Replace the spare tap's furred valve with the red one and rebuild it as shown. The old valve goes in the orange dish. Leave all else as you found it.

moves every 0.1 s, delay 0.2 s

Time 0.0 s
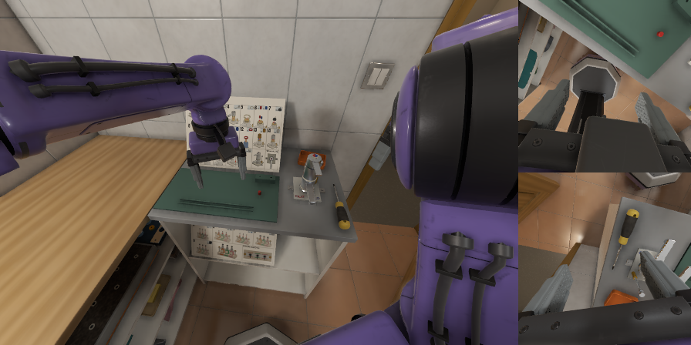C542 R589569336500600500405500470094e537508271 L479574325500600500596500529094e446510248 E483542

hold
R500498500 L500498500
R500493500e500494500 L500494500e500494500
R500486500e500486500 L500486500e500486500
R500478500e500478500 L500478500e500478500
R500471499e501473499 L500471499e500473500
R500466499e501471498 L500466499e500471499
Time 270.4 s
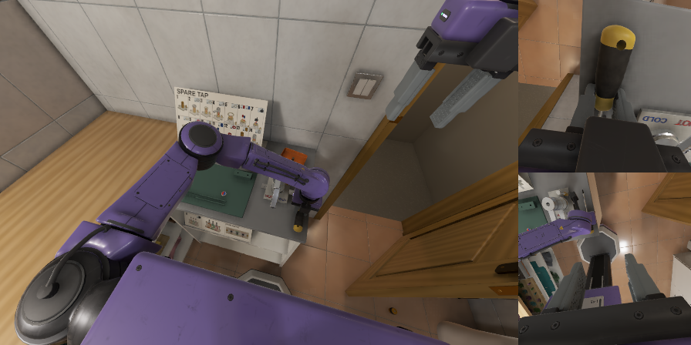C555 R562539305499600500597500475055e609516243 L544660318500600500404500529027e468569319 E514554

hold
L500497500
L500487500
L499473500500497500500
L498455500500485500500
L496440501500470500500e489457499
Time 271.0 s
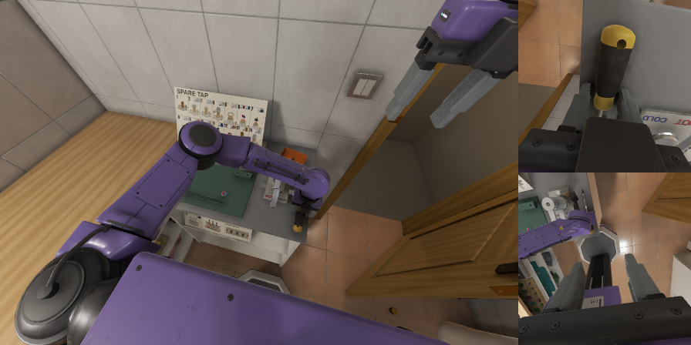C555 R562539305499600500597500475055e609516242 L544658318500600500404500529039e468567319 E514554

L492430502500457500500e485447496
L486425503500448500500e480443493
L478425505500445500500
L468428507500443500500
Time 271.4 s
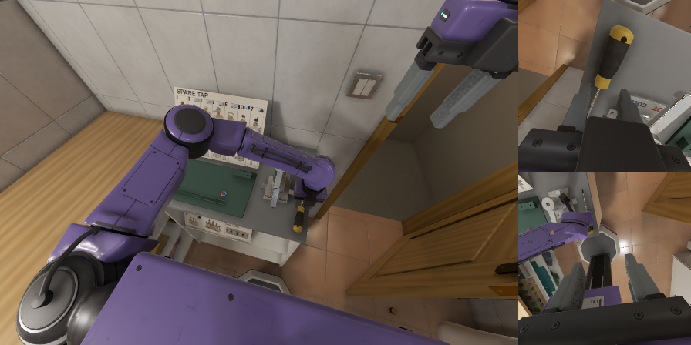C555 R562539305499600500597501475055e609516242 L543640318500600500400500498039e463552318 E514554

L456436511499443501500
L445446513499443501500e449450481
L434462516499443501500e442460480
L428476517499443501500e438469479
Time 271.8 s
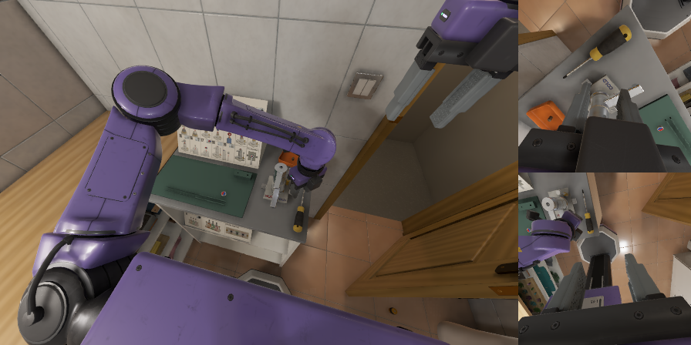C555 R562539305499600500597501475055e609516242 L535620320501600501415501448039e455537314 E514554

L424492518499442501500e439477478
L423505518499442501500e443484479
L424517518499443501500e449491480
L426527517500443501500e455496482
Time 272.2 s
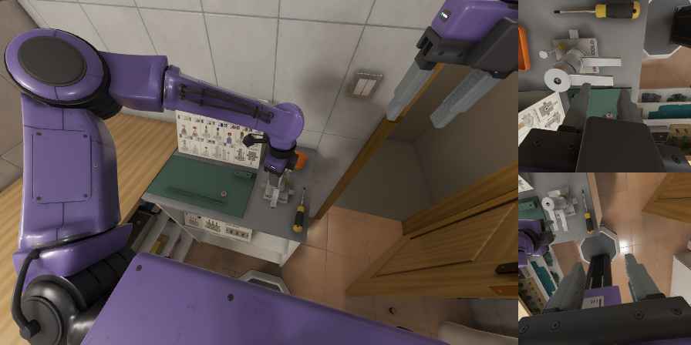C555 R562539305499600500597501475055e609516243 L514610325501600500461501408039e437526308 E514554

L430536517500443501500
L433543516500443501500
L438550515500443501500
L444556513500443501500e490507501
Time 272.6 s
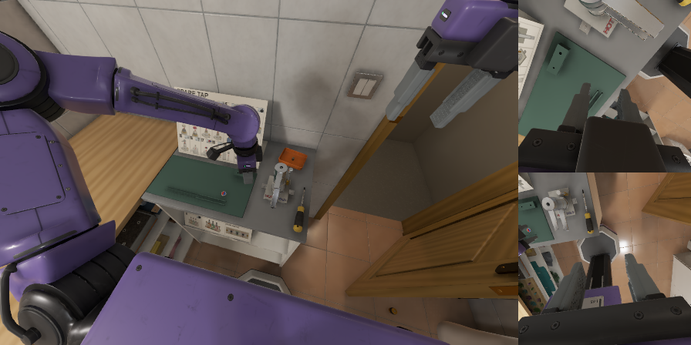C555 R562539305499600500597501475055e609516243 L491617330500600500521500402039e421524302 E514554

L452562511500444501500e501510509
L461564508500446500500e510513516
L473558506501454500500e518512518
L484547504501464500500
